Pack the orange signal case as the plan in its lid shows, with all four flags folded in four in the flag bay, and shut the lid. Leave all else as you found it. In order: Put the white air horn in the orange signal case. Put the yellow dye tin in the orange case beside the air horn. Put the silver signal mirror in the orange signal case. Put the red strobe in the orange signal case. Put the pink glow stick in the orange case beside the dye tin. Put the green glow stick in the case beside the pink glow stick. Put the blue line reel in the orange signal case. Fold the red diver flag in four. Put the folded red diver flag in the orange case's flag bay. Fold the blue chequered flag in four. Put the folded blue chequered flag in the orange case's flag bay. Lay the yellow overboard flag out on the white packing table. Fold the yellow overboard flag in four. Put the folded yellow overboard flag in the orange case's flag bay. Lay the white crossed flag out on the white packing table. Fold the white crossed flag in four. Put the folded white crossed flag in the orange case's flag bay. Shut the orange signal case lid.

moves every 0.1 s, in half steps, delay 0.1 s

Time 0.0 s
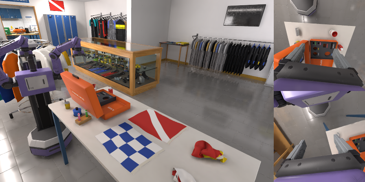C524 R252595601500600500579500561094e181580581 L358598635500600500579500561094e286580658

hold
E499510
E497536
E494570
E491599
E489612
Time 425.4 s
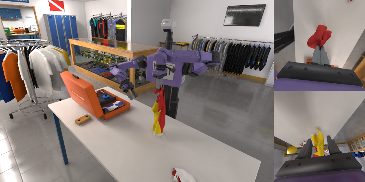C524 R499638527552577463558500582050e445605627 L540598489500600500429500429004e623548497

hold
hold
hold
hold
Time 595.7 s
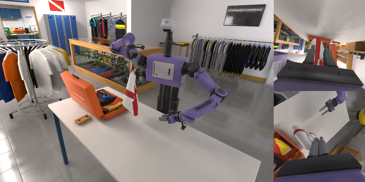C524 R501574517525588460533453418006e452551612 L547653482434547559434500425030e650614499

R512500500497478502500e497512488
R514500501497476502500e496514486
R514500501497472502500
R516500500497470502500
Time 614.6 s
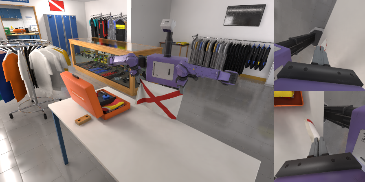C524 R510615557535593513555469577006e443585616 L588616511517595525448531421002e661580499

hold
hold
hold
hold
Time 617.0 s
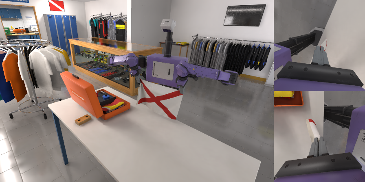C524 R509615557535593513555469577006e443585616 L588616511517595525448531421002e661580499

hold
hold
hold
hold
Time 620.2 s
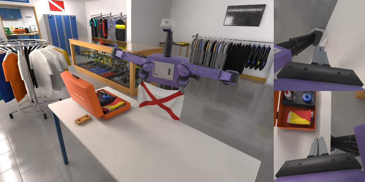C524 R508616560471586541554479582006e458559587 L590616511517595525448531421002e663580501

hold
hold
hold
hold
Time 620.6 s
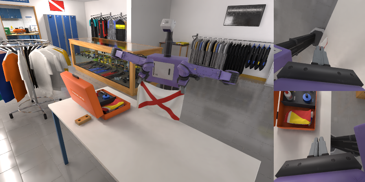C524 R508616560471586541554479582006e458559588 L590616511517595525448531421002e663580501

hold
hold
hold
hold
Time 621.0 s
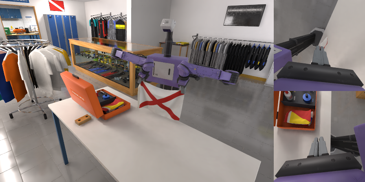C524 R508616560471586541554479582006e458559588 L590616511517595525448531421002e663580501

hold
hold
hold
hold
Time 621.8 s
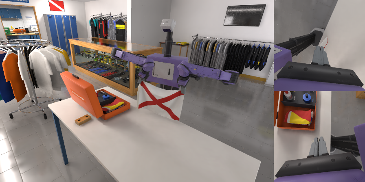C524 R508616560471586541554479582006e458559588 L590616511517595525448531421002e663580501

hold
hold
hold
hold
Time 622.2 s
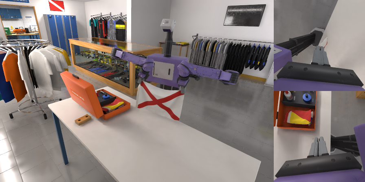C524 R508616560471586541554479582006e458559588 L590616511517595525448531421002e663580501

hold
hold
hold
hold
hold
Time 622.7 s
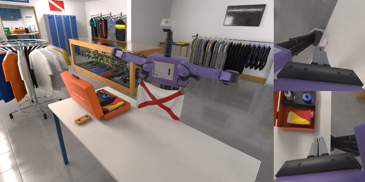C524 R508616560471586541554479582006e458559588 L590616511517595525448531421002e663580501

hold
hold
hold
hold
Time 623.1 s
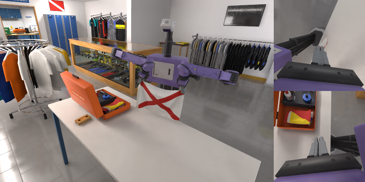C524 R508616560471586541554479582006e458559588 L590616511517595525448531421002e663580501

hold
hold
hold
hold
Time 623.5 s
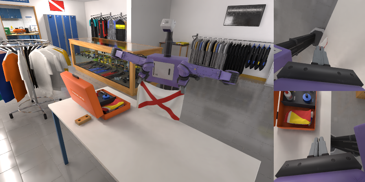C524 R508616560471586541554479582006e458559588 L590616511517595525448531421002e663580501

hold
hold
hold
hold
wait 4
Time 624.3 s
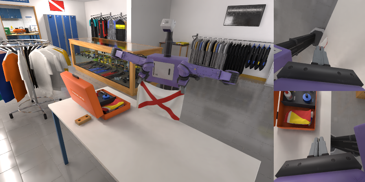C524 R508616560471586541554479582006e458559588 L590616511517595525448531421002e663580501

L500502500
R498502501499502498500 L502502499
R497504502497502495500 L503504498
R495506503496502493500e482522513 L505504497
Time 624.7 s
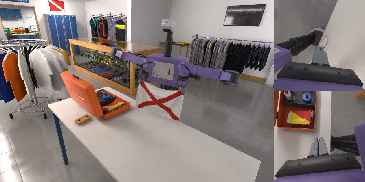C524 R508616560471586541554479582006e458559588 L590616511517595526448531421002e663580501

R493506504496502493500e482526513 L505506497
R493506504496502493500e481524516 L505506497
R493506504496502493500 L505506497
hold
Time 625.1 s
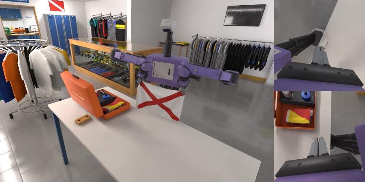C524 R507617560475588539554479581006e455563590 L591617511517595526448531421002e664580501

hold
hold
hold
hold
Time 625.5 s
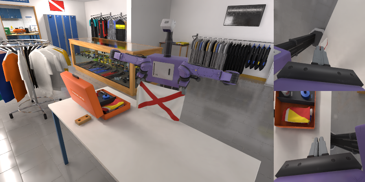C524 R507618560477589539554479581006e454564591 L591618511517595526448531421002e664581502

hold
hold
hold
hold
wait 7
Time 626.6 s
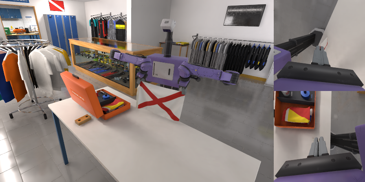C524 R507618560477589539554479581006e454564591 L591618510517595525448531421002e664581502

hold
hold
hold
hold
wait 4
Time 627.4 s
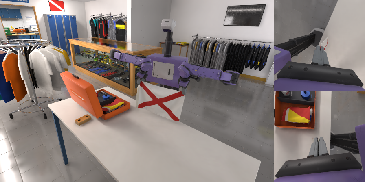C524 R507618560477589539554479581006e454564591 L591618510517595526448531421002e664581502

hold
hold
hold
hold
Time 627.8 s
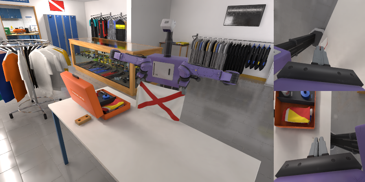C524 R507618560477589539554479581006e454564591 L591618510517595526448531421002e664581502

hold
hold
hold
hold
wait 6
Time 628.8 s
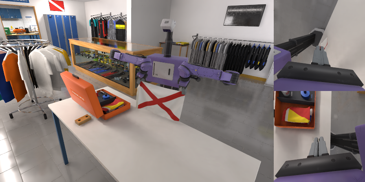C524 R507618560477589539554479581006e454564591 L591618510517595526448531421002e664581502

hold
hold
hold
hold
hold
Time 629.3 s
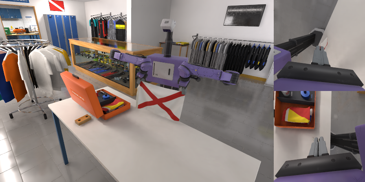C524 R507618560477589539554479581006e454564591 L591618510517595526448531421002e664581502

hold
hold
hold
hold
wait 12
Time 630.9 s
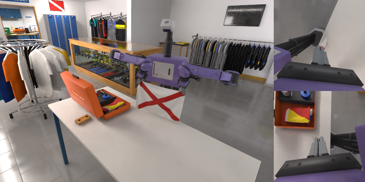C524 R507618560477589539554479581006e454564591 L591618510517595526448531421002e664581502

hold
hold
hold
hold
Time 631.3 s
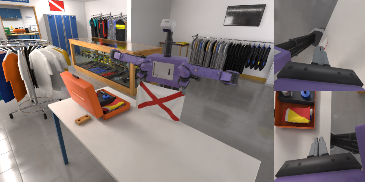C524 R507618560477589539554479581006e454564591 L591618510517595525448531421002e664581502

hold
hold
hold
hold
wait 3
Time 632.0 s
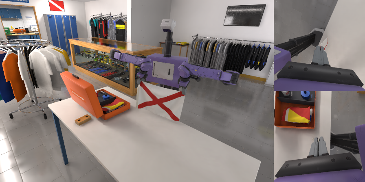C524 R507618560477589539554479581006e454564591 L591618510517595526448531421002e664581502

hold
hold
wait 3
R500504500 L500504500
R500508500 L502510499502500499500
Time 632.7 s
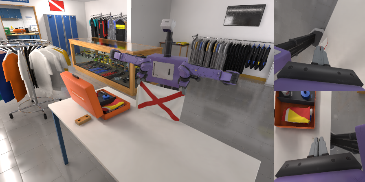C524 R507618560477589539554479581006e454564591 L591618510517595525448531421002e664581502

R499518498 L502518499
R497524499502500499500 L501526497503500498500
R495532496503500498500 L497534495503500498500
R492538491503500498500 L494538490503500498500e493520492
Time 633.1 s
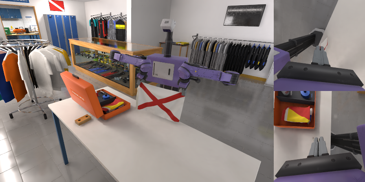C524 R507620560477589539554478581006e454566591 L592621510518595527448532421002e665582502

R488540479502500496500 L488540479503500498500
R483540471502500496500 L483540471505502497500
R476538459 L477538458
R470536448502500499500 L471536447503504498500
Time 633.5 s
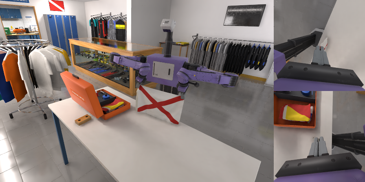C524 R505626557478589541554476581006e453571589 L590627507519594529448535422002e663584500

R466536441502500499500 L467536440503504498500
R464538438 L465540437503504498500
R463544436499500498500 L465546437502504499500
R463552436 L464552438502504499500e454532476
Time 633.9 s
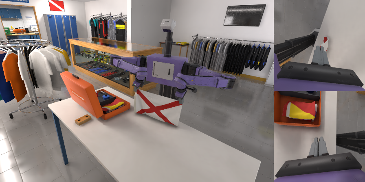C524 R500632549479588542554474580006e454575587 L585632498521593531447537424002e657586496

R464560435498500497500 L465560440500504500500
R465568437495500496500e509544481 L465566440500504500500
R465572437e509546481 L465572440498504501500
R465576437495500496500e513554483 L465574440498506501500e468528489
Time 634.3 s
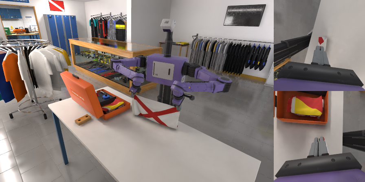C524 R494641539481589542553474580006e455582584 L579642489522592531445538425002e649591493

R465574437495502496500e515564482 L467576440e448540486
R465576437494502494500 L466574441498506501500e447544489
R464576438 L465574440e444548491
R464576438494500497500 L465574440498504501500e440548493
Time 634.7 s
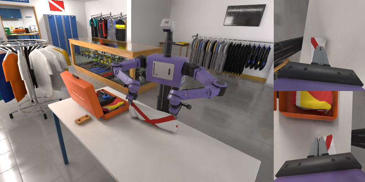C524 R488653529484590540553474580006e457591580 L574653480523592530443538427002e641597491

R465576437494502497500 L465574440498504501500e441548498
R465576437494502497500 L466576441498504501500
R465576437495502496500 L466576441498504501500
R465576437495500496500 L467576440498506501500
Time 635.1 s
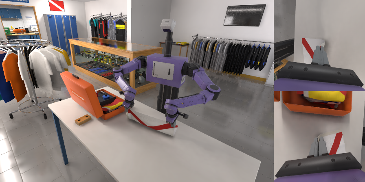C524 R483664519486591538554475580006e462601577 L568665471524592530442538428002e632604490

R465576437495500496500 L466574439
R465574437493500495500 L466572439498506501500
R468568442 L467566443
R471560447494502497500 L471560450
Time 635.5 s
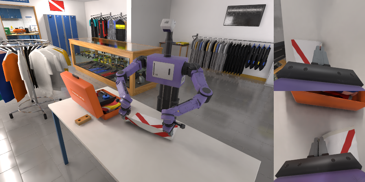C524 R477676510489592537553474581006e470608572 L563676461524592529440538430002e620610491

R478548459 L478548462497502499500e430520515
R485534470 L485534474
R492520482 L491520484
L496508493498502501500
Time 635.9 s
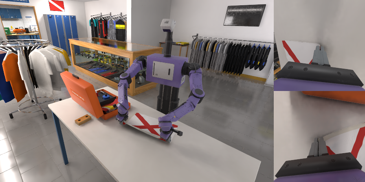C524 R474684504490593536554475581006e479611566 L559684456525592529439538430002e608613493

hold
hold
hold
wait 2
R500500500 L499502498
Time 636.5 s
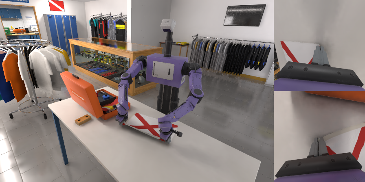C524 R473684503490593535554476581006e481611565 L559684455525593528438537431002e607614493

R499502498 L499504498
R498508497 L498508497
R495512496500500500510 L497510495500500500507
R497512495500500500503 L497512495
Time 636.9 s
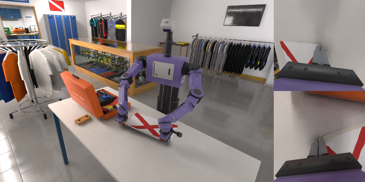C524 R473685503490593535554476581006e481611564 L559685455525593528439537431003e606614494

R497510495500500500512 L495510496500500500510
R497506495 L495506496
R497502495498500501507 L495500496498500501507
R495496491497498502500 L493496492497500502500
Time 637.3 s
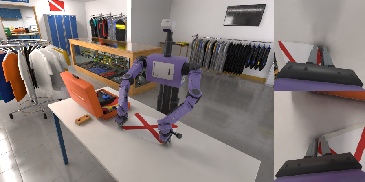C524 R473687502490593535554475581026e484611563 L558687454525593528439538431025e603614494

R491490489495500503500 L491490489495500503500
R488486484491500505500 L489486485492500507500
R487482482488500507500e479498508 L485482483489500509500
R488476479484500509500e469498514 L484476481487500510500
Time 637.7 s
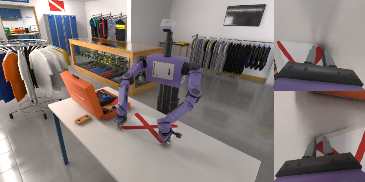C524 R471685500488594532554479581026e484610563 L557685452523594526438534430025e603613494

R488468479483500510500 L483468482485500514500
R488458479481498511500 L484458484483498515500
R492450482481496511503 L487452489481496516503e556492488
R500450484482492508500 L490450503482490513500
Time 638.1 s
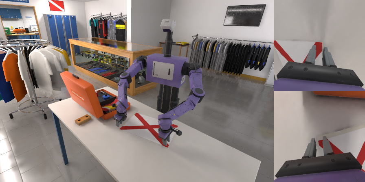C524 R469680497483596524555489583026e479609565 L554680450516597518436524427026e608612492

R508456486486486504500 L492454518483482510500
R518466483489476497500 L493466536485472506500
R527476482495466491505 L494476552489464504504
R532484479497460488500e500502500 L495486566492458502500
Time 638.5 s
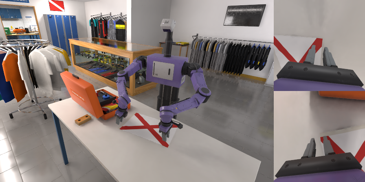C524 R471674494479597515548497588034e473607569 L553673452509599510442513419032e617610491

R535490480501456486500e509506495 L494490573493454500503
R537492480500456484500e509508492 L496492576493452500500
R537494480502454483505e512504493 L496494576493450500503
R539494479502454483500e516504491 L496494576493450500500
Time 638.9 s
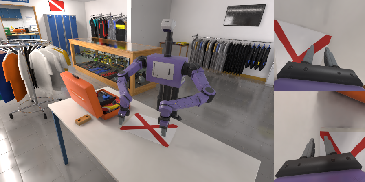C524 R476672491484598510526494596039e473607568 L552672463507600507464509407038e625609491

R539494479502454483500 L494494577495450499500
R539492479501454486500 L494494577495450499500e520498502
R539492479501456486505 L495492575495450499505e517496502
R540492481501456486500 L495494575493450500500e513498502
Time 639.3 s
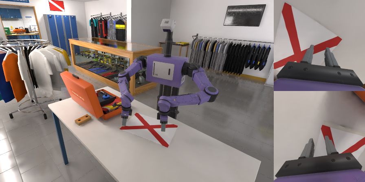C524 R482671488490599508501492600044e476607567 L551671475505600504489505401043e630608491

R540494481501456486500 L495494575493450500500e510496501
R543498482501454486500 L493498576495450499500e504498500
R545502483500454488504 L494502577496450500504e500500500
R548506483499454491500 L492506577496450500500e497502499
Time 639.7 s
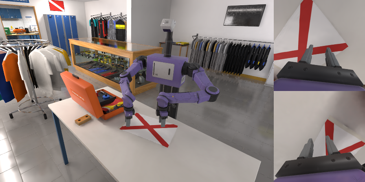C524 R488670485496600507477492597048e479607564 L551670486505600502516501401047e632608491

R551510484497456495500 L490510578497450502500e494506501
R554514485497456495500 L488514579498452501500
R554516485496456498504 L489516581499452503504
R554516485496456498500 L489518581499452503500
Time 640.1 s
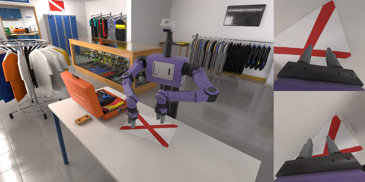C524 R496672482498600505454495589052e484608562 L549672498504600501541499409051e631608491

R554518485496456498500 L488516579499452503500
R556518485496456498500 L488516579499452503500e479516503
R556518485496456498503 L488516579499452503503e474516504
R556516485496456498500 L487518580499452503500e474520504
